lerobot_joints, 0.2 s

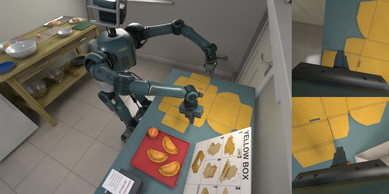R joints 107 25 -125 66 -71 63 -50, 624 -207 62, 20 -1 -98, 98 -8 20, 0. L joints 100 28 -112 63 -83 64 29, 654 221 63, 29 -1 -96, -9 -100 -2, 0. Torso joints 371. Base. Camera 649 -699 755, -36 58 -73, 89 46 -7
{"right_j1.pos": 107.2, "right_j2.pos": 24.8, "right_j3.pos": -125.4, "right_j4.pos": 66.5, "right_j5.pos": -71.1, "right_j6.pos": 62.8, "right_j7.pos": -49.7, "right_grip.pos": 0, "left_j1.pos": 99.9, "left_j2.pos": 28.4, "left_j3.pos": -112.4, "left_j4.pos": 62.8, "left_j5.pos": -83.1, "left_j6.pos": 63.7, "left_j7.pos": 28.8, "left_grip.pos": 0, "t1.pos": 371.3, "forward.pos": 0.0, "left.pos": 0.0, "turn_left.pos": 0.0}

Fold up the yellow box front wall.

{"right_j1.pos": 105.0, "right_j2.pos": 23.6, "right_j3.pos": -124.7, "right_j4.pos": 62.2, "right_j5.pos": -71.0, "right_j6.pos": 62.6, "right_j7.pos": -52.1, "right_grip.pos": 0, "left_j1.pos": 97.8, "left_j2.pos": 25.8, "left_j3.pos": -111.8, "left_j4.pos": 56.8, "left_j5.pos": -82.3, "left_j6.pos": 63.1, "left_j7.pos": 25.5, "left_grip.pos": 0, "t1.pos": 371.3, "forward.pos": 0.1, "left.pos": 0.2, "turn_left.pos": 0.0}
